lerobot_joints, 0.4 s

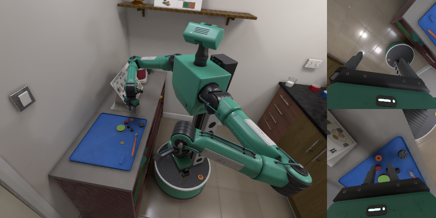R joints 68 51 -86 126 -109 88 40, 436 -199 112, 0 -1 -100, -57 82 -1, 36. L joints 6 88 10 127 98 -104 37, 390 449 313, 0 0 -100, 0 -100 0, 110. Torso joints 660. Base. Camera 598 732 900, -32 -71 -63, -93 36 7
{"right_j1.pos": 68.4, "right_j2.pos": 51.3, "right_j3.pos": -85.9, "right_j4.pos": 126.1, "right_j5.pos": -108.6, "right_j6.pos": 87.9, "right_j7.pos": 40.3, "right_grip.pos": 33, "left_j1.pos": 5.7, "left_j2.pos": 87.8, "left_j3.pos": 10.4, "left_j4.pos": 126.6, "left_j5.pos": 97.9, "left_j6.pos": -104.2, "left_j7.pos": 37.5, "left_grip.pos": 100, "t1.pos": 659.6, "forward.pos": 0.0, "left.pos": 0.0, "turn_left.pos": 0.0}

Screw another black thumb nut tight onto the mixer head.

{"right_j1.pos": 67.9, "right_j2.pos": 36.1, "right_j3.pos": -90.7, "right_j4.pos": 115.1, "right_j5.pos": -112.2, "right_j6.pos": 85.2, "right_j7.pos": 13.8, "right_grip.pos": 33, "left_j1.pos": 5.7, "left_j2.pos": 87.6, "left_j3.pos": 10.5, "left_j4.pos": 126.7, "left_j5.pos": 97.8, "left_j6.pos": -104.4, "left_j7.pos": 37.6, "left_grip.pos": 100, "t1.pos": 659.9, "forward.pos": 0.1, "left.pos": 0.0, "turn_left.pos": 0.0}
